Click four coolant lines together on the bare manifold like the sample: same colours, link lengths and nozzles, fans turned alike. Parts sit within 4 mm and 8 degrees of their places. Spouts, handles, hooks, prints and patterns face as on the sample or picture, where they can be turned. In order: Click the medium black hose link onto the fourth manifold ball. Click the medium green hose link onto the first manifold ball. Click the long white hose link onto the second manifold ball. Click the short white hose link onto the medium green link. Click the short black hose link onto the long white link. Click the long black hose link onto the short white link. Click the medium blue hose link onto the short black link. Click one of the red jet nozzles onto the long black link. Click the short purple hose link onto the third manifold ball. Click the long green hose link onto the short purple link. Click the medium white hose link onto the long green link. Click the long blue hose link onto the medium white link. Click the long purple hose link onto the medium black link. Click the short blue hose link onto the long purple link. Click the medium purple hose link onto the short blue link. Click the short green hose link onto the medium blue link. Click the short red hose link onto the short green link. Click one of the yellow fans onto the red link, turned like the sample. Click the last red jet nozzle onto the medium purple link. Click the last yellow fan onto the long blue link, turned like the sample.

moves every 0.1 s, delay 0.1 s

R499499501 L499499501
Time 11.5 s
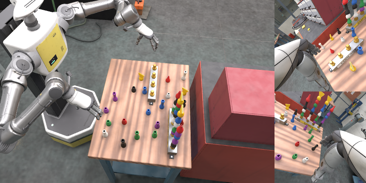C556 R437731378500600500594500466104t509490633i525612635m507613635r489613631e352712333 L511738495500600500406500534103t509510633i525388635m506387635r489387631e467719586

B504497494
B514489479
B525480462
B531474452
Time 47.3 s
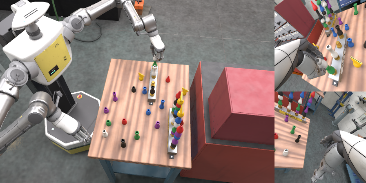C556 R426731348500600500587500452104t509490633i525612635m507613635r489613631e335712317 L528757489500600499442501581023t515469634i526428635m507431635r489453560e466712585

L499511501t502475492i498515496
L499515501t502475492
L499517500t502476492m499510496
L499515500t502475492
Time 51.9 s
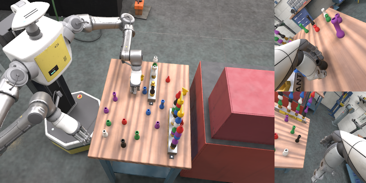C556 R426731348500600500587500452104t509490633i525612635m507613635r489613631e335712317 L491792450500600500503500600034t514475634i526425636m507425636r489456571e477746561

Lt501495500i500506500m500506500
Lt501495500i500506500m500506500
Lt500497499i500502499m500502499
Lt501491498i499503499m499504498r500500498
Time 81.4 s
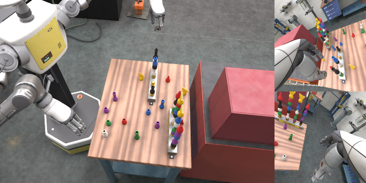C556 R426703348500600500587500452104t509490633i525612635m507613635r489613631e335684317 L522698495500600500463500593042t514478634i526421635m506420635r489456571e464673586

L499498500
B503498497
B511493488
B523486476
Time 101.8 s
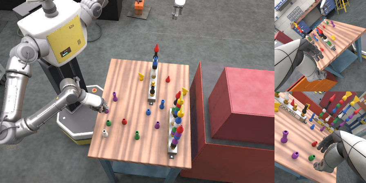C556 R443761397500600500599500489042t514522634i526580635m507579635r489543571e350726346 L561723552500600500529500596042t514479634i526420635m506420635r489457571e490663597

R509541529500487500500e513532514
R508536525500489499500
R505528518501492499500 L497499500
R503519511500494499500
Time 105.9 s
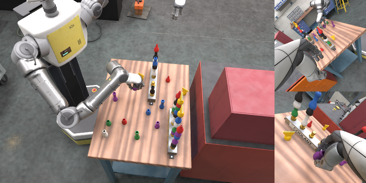C556 R496766438499600500599501510023t515530634i525570635m507569635r489547560e411740372 L561723552500600500529500596042t514479634i526420635m506420635r489457571e489662597

R545491526t500514496e542471525
R545494526t500514496e539467525
R540502523t500514497e533467523
R533508519t500514497e526471520
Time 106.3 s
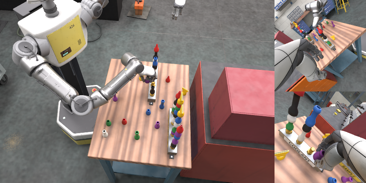C556 R515763449499600500599501510023t515530634i525570635m507569635r489547560e428728383 L561723552500600500529500596042t514479634i526420635m506420635r489457571e489662597

R520514510t500514497e516482513
R508515504500500498500t500514496e507494507
R501510499t500514496
Rt500514496
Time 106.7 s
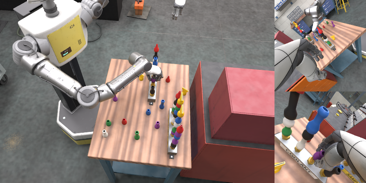C556 R523769453499600499599501510023t515530634i525570635m507569635r489547560e436719388 L561723552500600500529500596042t514479634i526420635m506420635r489457571e489662596

R498500499t500514496
Rt500514496
R499500500t500518495i499492498m499492497
R499503500t501528490i498486496m499487495r500499501
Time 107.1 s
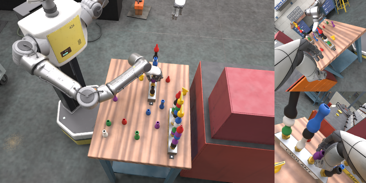C556 R523769453500600500599500510023t515530634i525570635m507569635r489547560e435720388 L561723552500600500529500596042t514479634i526420635m506420635r489457571e489662596

R498506500499500501500t502534487i498483495m499484493
R498509500t502534486i498482494m499483492
R498511501t502534487r500500499
R498515501t502534487m500483493e501503503
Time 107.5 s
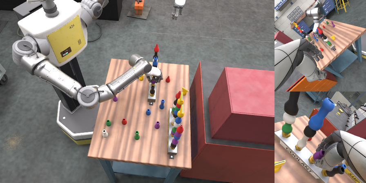C556 R523773453499600499599501510022t515531634i526569636m506569635r489546561e435721389 L561723552500600500529500596042t514479634i526420635m506420635r489457571e489662596

R498517500t502534486e502498502
R498516500t502534486m500484493e502500503
R498517500t504534486e500506504
R498510500t504534486e500504502
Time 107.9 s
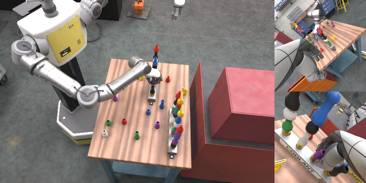C556 R523775453500600499600500510021t515531634i527568635m507568634r489546560e436720389 L561722552500600500529500596042t514479634i526420635m506420635r489457571e489662596

R498502500t504534486e501500501
R498501500t504534487
R498501501t504535487
Rt504535486m499485494
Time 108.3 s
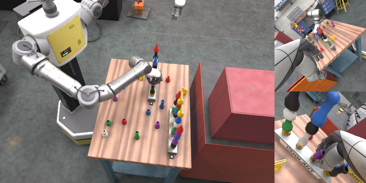C556 R523775453499600499600501510021t515530634i527568635m507568634r489546560e436719389 L561723552500600500529500596042t514479634i526420635m506420635r489457571e490663597

R498502501500500500500t504535486
Rt504535486
R498499500t504535486
R498498500t503527491i497487496m500488495
Rt501509498i499495499m500496499
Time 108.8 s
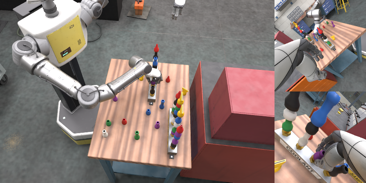C556 R523775453499600499600501510021t515531634i527569635m506568635r489546560e436719389 L561723552500600500529500596042t514479634i526420635m506420635r489457571e489662597

R498499500t500499500i501500500m500500499
R498498500501500500500i501500500m500501500
R498494500501500499500i500501500
R498485500501501499500t500500499m500501500
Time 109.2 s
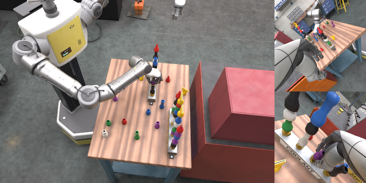C556 R523775453499600499600501510025t515528634i527570636m506570635r489546560e436719388 L561723552500600500529500596042t514479634i526420635m506420635r489457571e489662596

R498474500500503499500t500498499i499503499m500502499
R498463497500504500500t499494500i500506500m500506500r500499503
R496457492500505500500t499493500i499509500m500509500r500498506
R491463477500505500500t499495501m501507501r500497507e494483484
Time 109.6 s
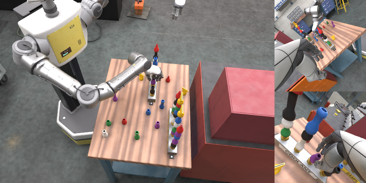C556 R523765453500600500600500506030t515527633i527573635m506572634r489546560e437714387 L561723552500600500529500596042t514479634i526420635m506420635r489457571e489662596

R487474461500505500500r500498507e484492474
R483487451500506501500r500500505
R482495448500506501500m500501500r500500504
R483502448500506500500
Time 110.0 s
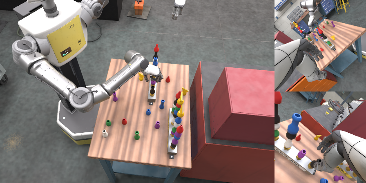C556 R518754439500600500600500498042t514521634i526580635m507579635r489543569e431708376 L561723552500600500529500596042t514479634i526420635m506420635r489457571e489662596

R483505449500505500500r500500501
R483507449500506500500e470507474
R483508449500506501500
R483510449500506501500
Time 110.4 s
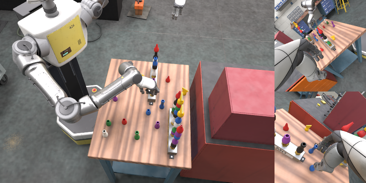C556 R512756417501600500600499490042t514521634i526580635m507580635r489543571e418709364 L561723552500600500529500596042t514479634i526420635m506420635r489457571e489662597

R483511449500505500500
R483513450500506500500
R483513450499506500500
R483514450499506500500e472508487
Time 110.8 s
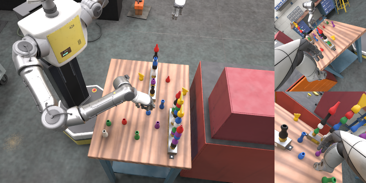C556 R505761396500600501598500482042t514521634i526580635m507580635r489543571e405711355 L561723552500600500529500596042t514479634i526420635m506420635r489457571e489662597

R483515451500506500500
R484515456500505500500
R487514462500504500500
R490512472500503500500
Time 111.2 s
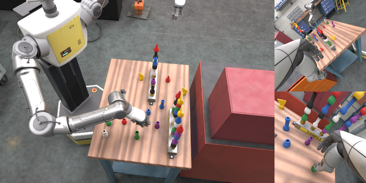C556 R499767376500600500597500474042t514521634i526580635m507580635r489543571e393713349 L561723552500600500529500596042t514479634i526420635m506420635r489457571e489662597

R493510482500503500500
R496505492
R498501497
hold
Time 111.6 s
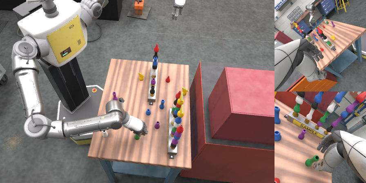C556 R496772368500600501596500470042t514521634i526580635m507580635r489543571e388715348 L561723552500600500529500596042t514479634i526420635m506420635r489457571e489662597

hold
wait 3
R499499501
hold
hold
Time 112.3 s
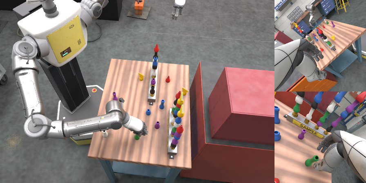C556 R496771368500600500595500470042t514521634i526580635m507580635r489543571e388715348 L561723552500600500529500596042t514479634i526420635m506420635r489457571e489662597

hold
R498511499
R498524498499499500500
R498535498
R499538499
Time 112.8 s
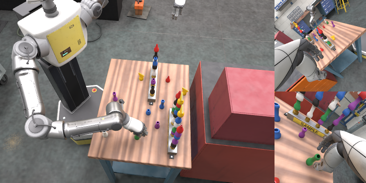C556 R496776367500600500596500471042t514521634i526580635m507580635r489543571e388717349 L561723552500600500529500596042t514479634i526420635m506420635r489457571e489662597

R498535500500500499500
R498526500t500502500i500499500m500498500
R498516500t501505500i500495500m500495500
R499507500t501505500
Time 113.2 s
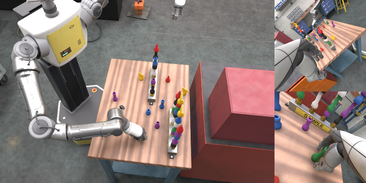C556 R496790367500600500596500471042t514522634i526580635m507580635r489543571e388724351 L561723552500600500529500596042t514479634i526420635m506420635r489457571e489662597

Rt501505500i500495500m500495500
Rt501504500i500495500m500495500
Rt501504500i500495500m500495500
Rt501504500i500495500m500495500
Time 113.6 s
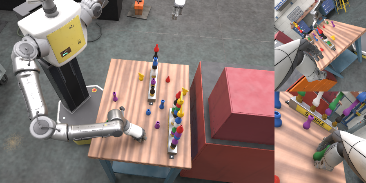C556 R496792367500600500596500471030t515528634i526573635m507573635r489543571e389725351 L561723552500600500529500596042t514479634i526420635m506420635r489457571e489662597

Rt500499500i499500500m500495500
Rt500503499i500499499m500499499
Rt501509498i499496499m500498499r500500498
Rt502516496i499493498m500496497r500500497
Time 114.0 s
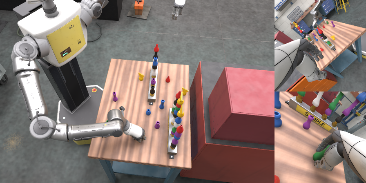C556 R496792367500600500596500471027t515527634i525571635m507569636r489543571e388725351 L561723552500600500529500596042t514479634i526420635m506420635r489457571e489662597

Rt501513497i499494499m500495498r500500497
R499498501t501512497i499493498m500494498r500500497
R501491507t501512497r500500497e504501502
R504483516500499500500t501513497r500500497
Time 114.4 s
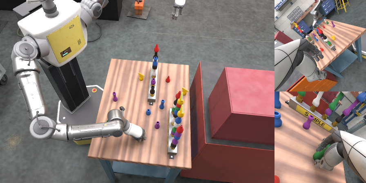C556 R496792367500600500596500471024t515530634i525571635m507570635r489544568e389725351 L561723552500600500529500596042t514479634i526420635m506420635r489457571e489662597

R507476527t501513497r500500497
R510471535500498500500t501513497r500501497
R512469541500498500500t501514497r500501497
R512469543500498500500t501514496i499493498m500494498r500501497
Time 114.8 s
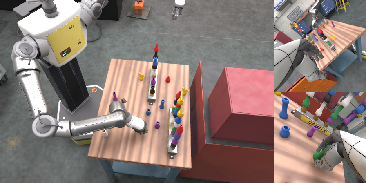C556 R499784377500600500596499473024t515530634i525570635m507570635r489544564e393722352 L561723552500600500529500596042t514479634i526420635m506420635r489457571e489662597

R512470546500498500500t501514496r500501498
R513470546500498500500t501514496e531492515
R513471546500498500500t501514496r500502499
R513472546501498500500t501514496
